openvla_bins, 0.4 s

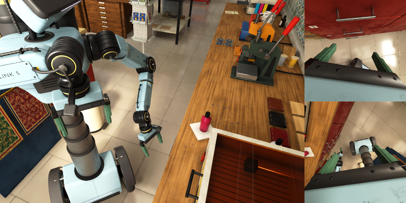R -182 65 548, -1 76 65, -91 26 -31, 110. L 10 264 1121, 33 87 37, -66 49 -57, 110. Camera 1585, 1 -76 -65

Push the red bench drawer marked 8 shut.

done
